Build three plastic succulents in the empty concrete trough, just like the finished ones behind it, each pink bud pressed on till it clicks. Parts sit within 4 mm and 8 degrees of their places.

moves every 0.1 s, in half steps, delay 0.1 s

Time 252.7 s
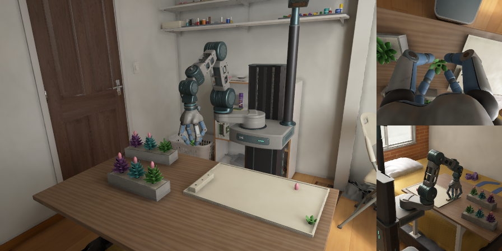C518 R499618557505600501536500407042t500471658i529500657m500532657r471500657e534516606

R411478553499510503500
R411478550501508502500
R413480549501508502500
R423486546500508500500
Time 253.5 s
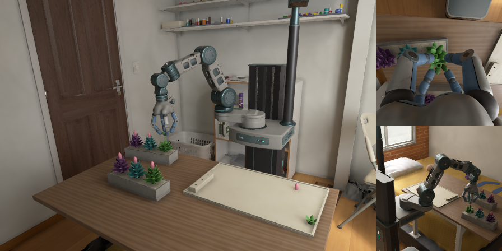C518 R466612577505600501525499403042t500471658i529500657m500532657r471500657e521521611

hold
hold
hold
hold
hold
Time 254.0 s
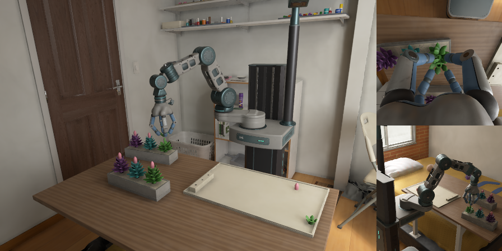C518 R464613578504600501525500403042t500471658i529500657m500532657r471500657e520521610

hold
R501504497
R500508496
R501510497
R500510500
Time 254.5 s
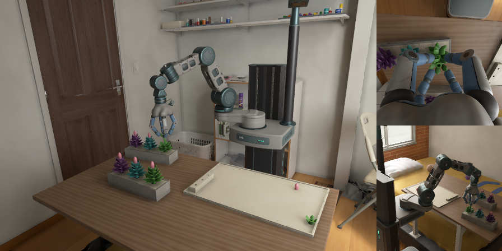C518 R464614577504600501525500403042t500471658i529500657m500532657r471500657e520522610

R500510500
R500512500
R502516499498500501500
R503518501497500502500
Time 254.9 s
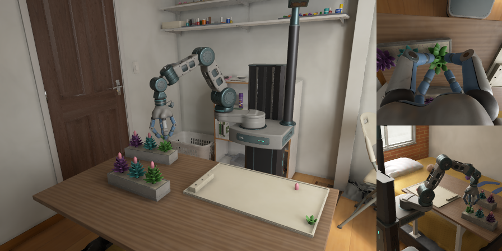C518 R464617577504600501525500403042t500471658i529500657m500532657r471500657e519522610

R501524502
R498526501
R500522500
R500512500
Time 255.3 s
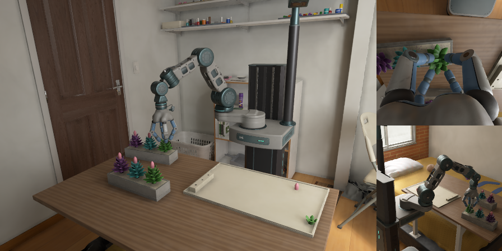C518 R464622577503600500525499403042t500471658i529500657m500532657r471500657e518523609

R500506500
R500504500i498500500r501500500
Rt500501500i499500500m500499500
Rt500499500i501500500m500501500r499500500
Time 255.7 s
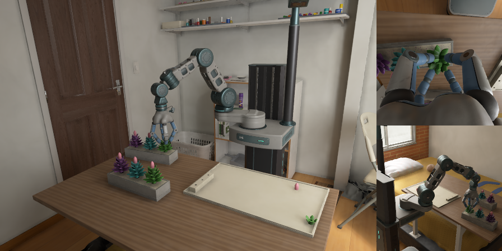C518 R464623577503600499525499403042t500471658i529500658m500532657r471500657e517523609

R500500500t500497500i503500500m500503500r497500500
Rt500495500i505500500m500506500r494500500
Rt500494500i505500500
Rm500501500r496500500
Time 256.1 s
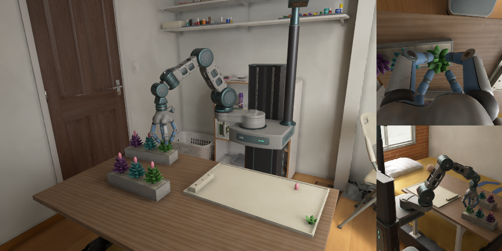C518 R464623577503600499525499403049t500467658i533500658m500536657r468500657e517523609

hold
hold
Rr499500500
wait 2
R500484500
R502466496t500504500i497500500m500496500r504500500
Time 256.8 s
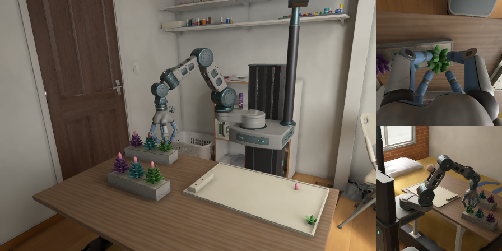C518 R464623577503600499525499403053t500464658i536500658m500536657r464500657e517523609

R515452482t500502499i496500499m500498499r502500499
R533448465501500502500t500503500i497500500m500497500r503500500
R554460444t500502499i497500499
R567476428t500501500i499500500
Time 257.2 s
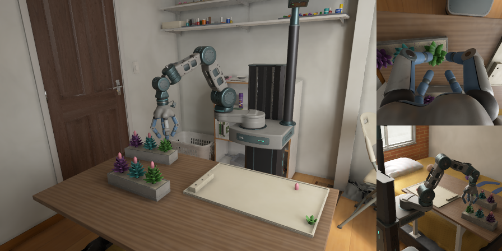C518 R468614574502600500525499403048t500467657i533500657m500533657r467500657e522520609

R575494421500500500500t500501500i497500500m500498500r502500500e528494480
R576506420t500499500i499500500m500499500r501500500
R575510421498500501500t500500501i501500500
R573512417
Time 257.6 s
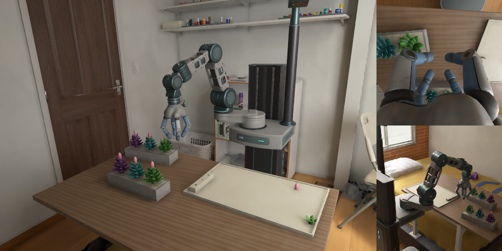C518 R483612558501600500524500403045t500468657i530500657m500532657r468500657e529518605

R575514418t500501500
R576514420
R575514421500498500500
R575514421
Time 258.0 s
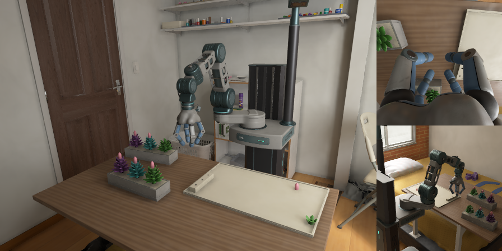C518 R500615540501600499524499403044t500468658i532500657m500532657r468500657e533518596

R574514419498500501500
R574512419499500503500
R575512421
R576514420
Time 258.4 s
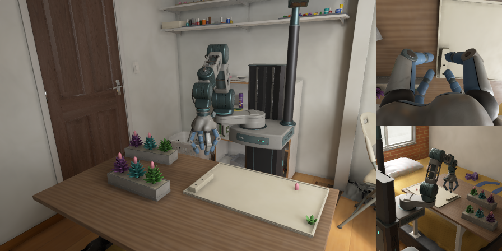C518 R516618523499600499525500403044t500468657i532500657m500532657r468500657e537519584

R574514419498498501500
R574514419e524522436
R575514418498500501500
R575514421
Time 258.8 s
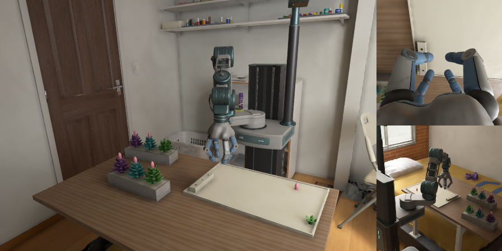C518 R532621505499600499526500403044t500468657i532500657m500532657r468500657e542523569

R575512421498500501500
R575514421
R574514419
R574514419499498503500
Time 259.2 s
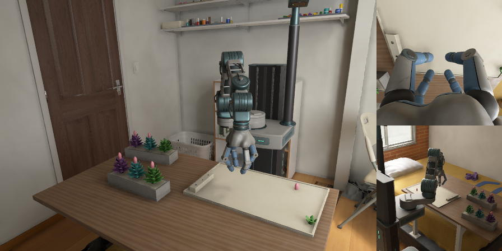C518 R549624488498600499525500403044t500468657i532500657m500532657r468500657e550528554

R575514421
R575512421
R574512419
R575514421498500501500e552550434
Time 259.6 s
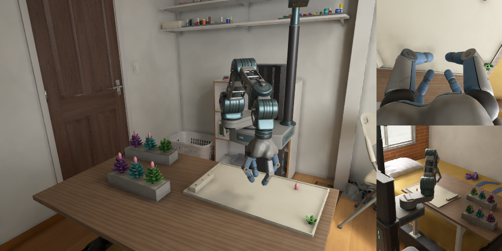C518 R565627471497600499526500403044t500468657i532500657m500532657r468500657e560535538

R576516420e555556434
R575514421
R574518419
R571522423
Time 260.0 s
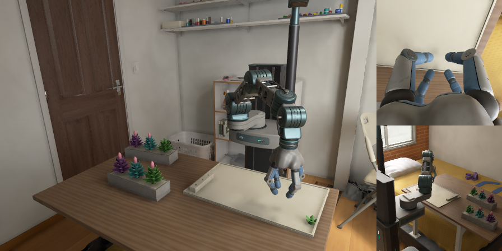C518 R581630453496600499526500403044t500468657i532500657m500532657r468500657e572547523

R561530433497498499500
R548534447
R528534468
R512530484
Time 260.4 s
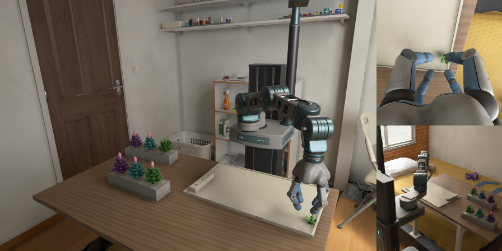C518 R595636439497600499527500404044t500468657i532500657m500532657r468500657e586561510

R502518495
R499506498
hold
hold
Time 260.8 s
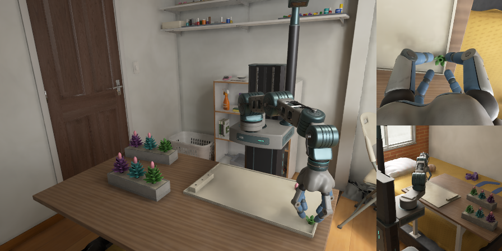C518 R596640437497600499527500404044t500468657i532500657m500532657r468500657e588565509

hold
hold
hold
R500506500501500502500
R500512500500500504500
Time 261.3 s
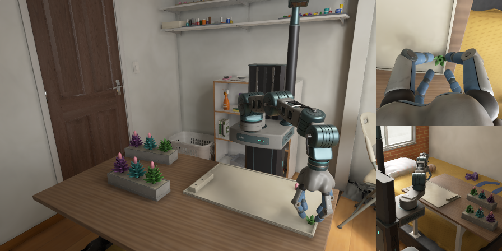C518 R596640437497600498527499404044t500468657i532500657m500532657r468500657e588565509

R503518501
R503520501
R498516501
R499510498
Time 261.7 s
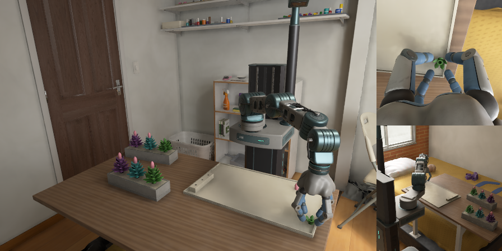C518 R596644437495600499527500404044t500468657i532500657m500532657r468500657e590567508

R500504500
hold
hold
Rt500505500i495500500m500496500r504500500
hold
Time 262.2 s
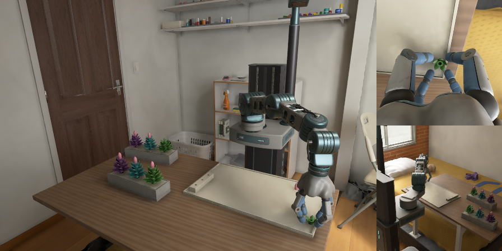C518 R596645437495600499527500404044t500468657i532500657m500532657r468500657e589567508

Rt500505500m500496500r504500500
Rt500505500i495500500m500496500r504500500
Rt500505500i495500500m500496500r504500500
Rt500505500i495500500m500496500r504500500
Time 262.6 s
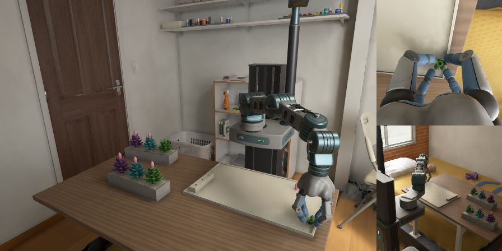C518 R596645437495600499527500404034t500474657i527500657m500527657r473500657e589567508

Rt500499500i495500500m500501500r504500500
Rt500502500i499500500m500498500r501500500
Rt500503499i498500499m500496499r502500499
hold
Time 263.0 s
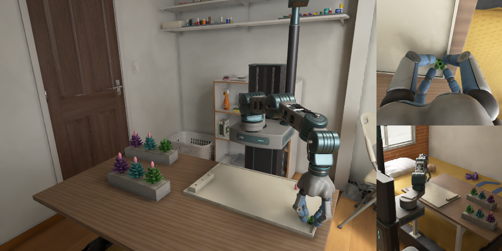C518 R596645437495600499527500404032t500476658i524500658m500527658r475500658e589567508

hold
R500486500501498497500m500497499
R497468502
R483452514501502497500e473466518
R470446533e459446530
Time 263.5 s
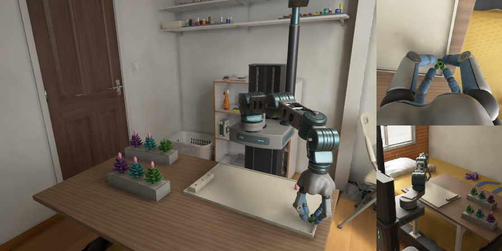C518 R596641437496600499528500404031t500476658i523500657m500527658r475500657e588566509

R448454555500504500500e443430549
R435466571499504503500e435428564
R425476579501504502500e435430567
R424482580501504502500e439438567
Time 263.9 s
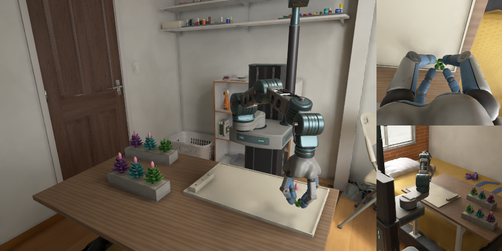C518 R586632448495600498525499403031t500476658i523500657m500527658r475500657e577552518

R426486581501504502500e441450570
R426486581502504499500e443450567
R425486582502506499500e446454567
R425486579
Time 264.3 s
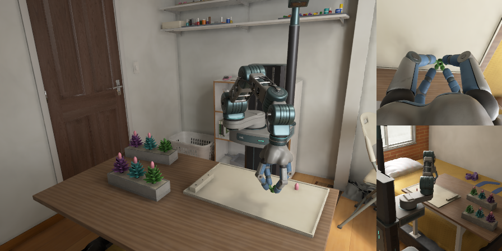C518 R570629465495600498522499403031t500476658i523500657m500527658r475500657e564539534

R425486579503504501500
R425486579502506499500
R425486579
R425484579500504500500
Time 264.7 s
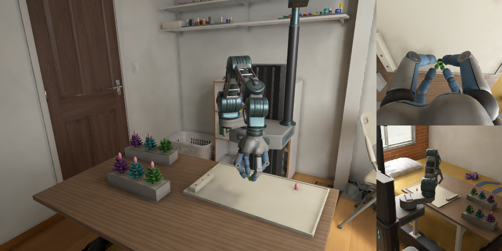C518 R554626482495600498519499402031t500476658i523500657m500527658r475500657e554531549

R425486579501506502500
R425486579
R425486579502504499500
R425486582502506499500
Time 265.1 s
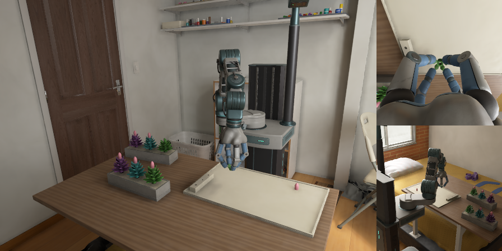C518 R537623499494600498516499401031t500476658i523500657m500527658r475500657e546524564

R424486580500506500500
R425486579500504500500
R425486579501504502500
R427486578501504502500
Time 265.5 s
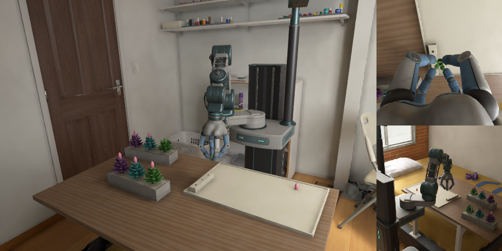C518 R521620516494600498512498401031t500476658i523500657m500527658r475500657e540520579

R427486578502506499500
R425486579502506499500
R425486579500504500500e482498558
R425486579501504502500
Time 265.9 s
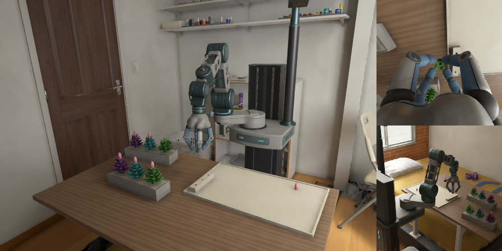C518 R505617534494600498508499400031t500476658i523500657m500527658r475500657e536518592

R425486582501506502500
R425488579
R425486579500504500500
R425484579500506500500
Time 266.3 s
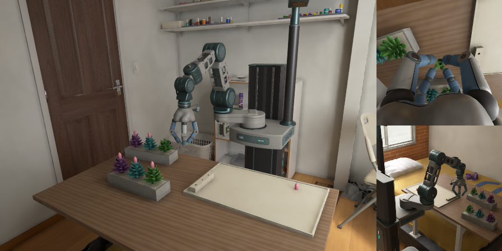C518 R488614551494600498505499400031t500476658i523500657m500527658r475500657e533517603

R427486578500506500500
R428488575501504502500
R436494569501504502500
R446500558
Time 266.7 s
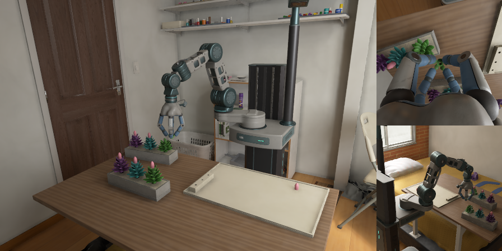C518 R472611568494600498502498400031t500476658i523500657m500527658r475500657e529518610

R464508539500502500500
R481516523
R491512508
hold
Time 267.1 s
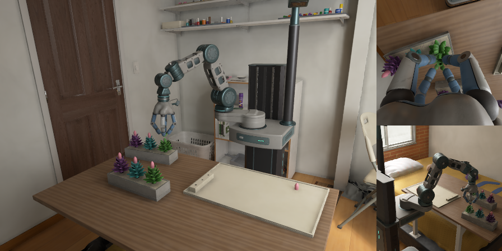C518 R464612577494600498500498400031t500476658i523500657m500527658r475500657e525519612

hold
hold
hold
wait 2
R502504499500502500500
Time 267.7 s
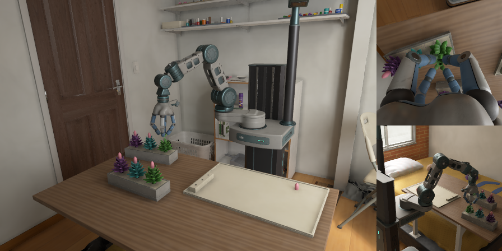C518 R463613577494600498500498400031t500476658i523500657m500527658r475500657e524519612

R502506499500504500500
R501508497
R500510500
R500512500
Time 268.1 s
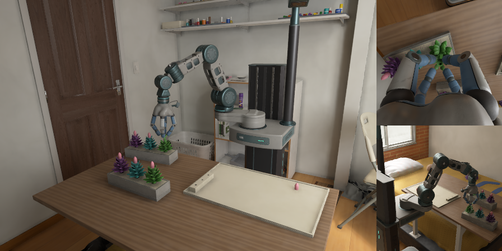C518 R464614577494600499498498400031t500476658i523500657m500527658r475500657e524519612

R500512500
R500514500
R500516500
R500516500
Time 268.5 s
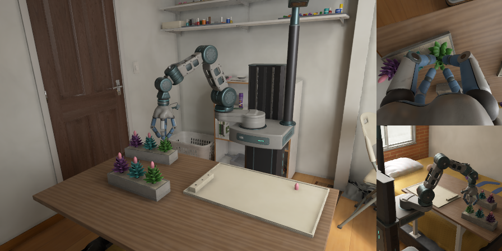C518 R464617577494600499498499400031t500476658i523500657m500527658r475500657e523520611

R500512500
R500508500
Rt500502499i501500500
Rt500501500i501500500m500499500r501500500
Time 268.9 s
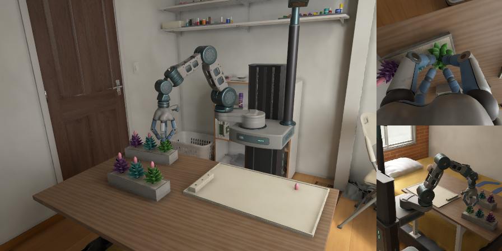C518 R463620577494600499498499400031t500476658i523500657m500527658r475500657e522521611

R500500500t500499500m500501500r499500500
Rt500497500i503500500m500503500r496500500
Rt500495500i505500500m500505500r494500500
Rt500493499i506500500m500506499r494500500
Ri505500500m500502499r497500500
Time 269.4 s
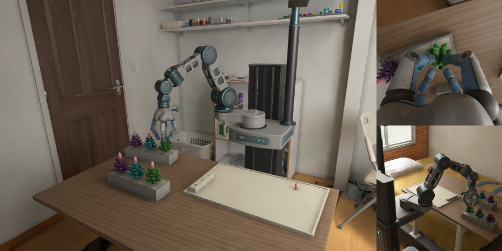C518 R463620577494600499498498400037t500473658i526500657m500529658r472500657e522521611

Rt500498499
Rm500499500
hold
hold
R502484499
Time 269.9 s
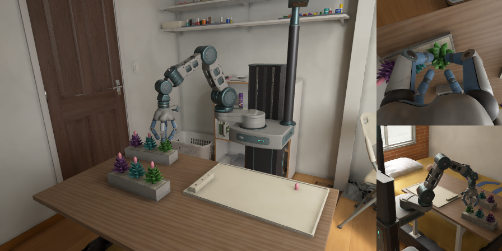C518 R463620577494600499498498400043t500469657i531500657m500531658r469500658e522521611

R505470497t500504500i495500500m500495500r505500500
R523462487e525492511
R544464473500498500500t500504500m500495500r505500500
R566480458t500504500i495500500m500495500r505500500
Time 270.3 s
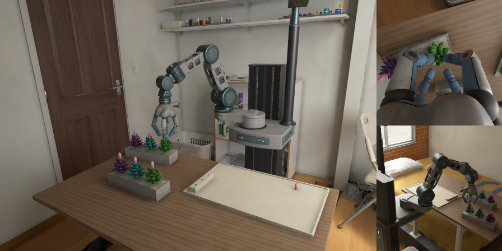C518 R467613575494600498499498400036t500472657i527500657m500528658r473500658e525519612

R582496446501496497500t500504500m500495500r504500500
R591508441501496497500t500501500i498500499m500498499r502500499
R592512443501496497500t500501500i498500499m500497499r503500499
R592514443499496498500i498500499
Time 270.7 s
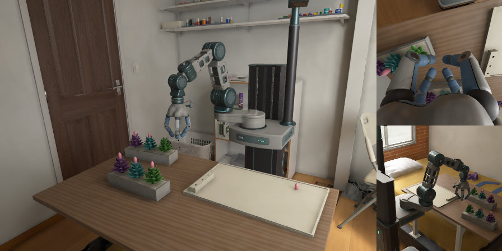C518 R485613564494600499501499400029t500476657i523500657m500523657r477500657e533516611

R592514443501496497500t500501500
R592514443501496497500
R592514443501496497500m500499500
R590514444499496498500
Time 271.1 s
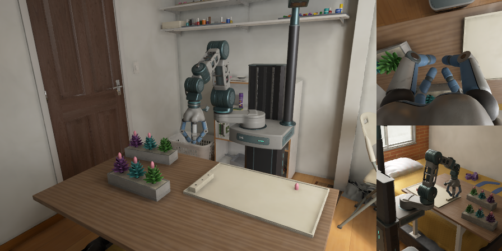C518 R505616552495600499504499400026t500476657i522500656m500522657r479500657e538515607

R590514444499496498500
R592514443501496497500t500501500
R591514441501496497500
R591514441501496497500
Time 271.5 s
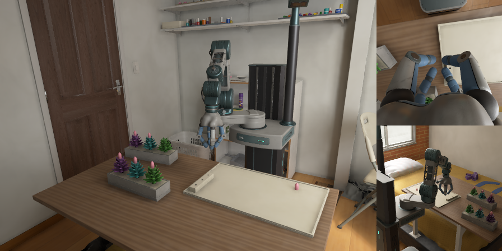C518 R525619539496600499507499400025t500477657i522500656m500521657r479500657e542515600

R590514444499496498500r501500500
R592512443499496498500i502500501m500501501r498500501e517512449
R592512443499496498500t500501500i500500501m500499500r501500500
R590514444501496497500t500500501i501500501m500501501r499500501
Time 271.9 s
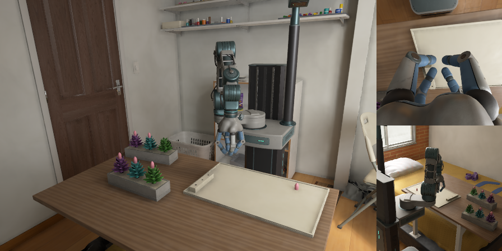C518 R545622527497600499509500400025t500477657i522500657m500521657r478500657e545516589

R591514441501494497500
R589514442
R590514444499496498500m500501500
R592514443499496498500t500500499
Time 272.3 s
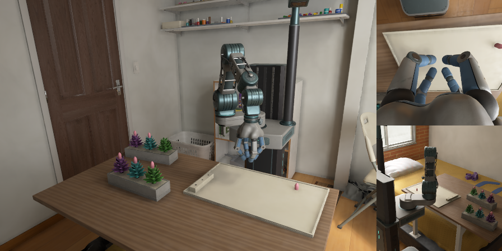C518 R564625515498600500512500401026t500477658i523500657m500522658r478500658e552519575

R591514441499496498500
R590512444499496498500
R590514444499496498500
R590518444499496498500
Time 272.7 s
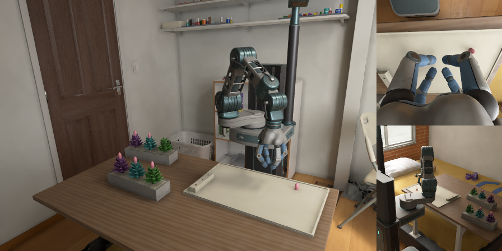C518 R584628503499600500515500401026t500477657i523500657m500522657r478500658e562523561

R587522446499496498500
R573530454
R555536464499498498500e536534459
R534534479e522532474
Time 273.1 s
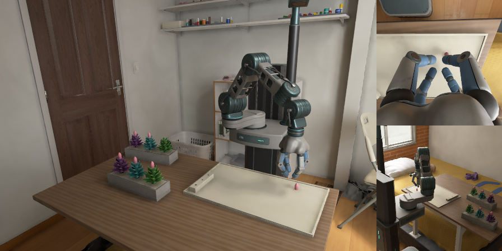C518 R602634492499600501518501402026t500477657i523500657m500522657r478500658e573530548

R516528491e511520487
R505516497e504504495
Re500502500
hold
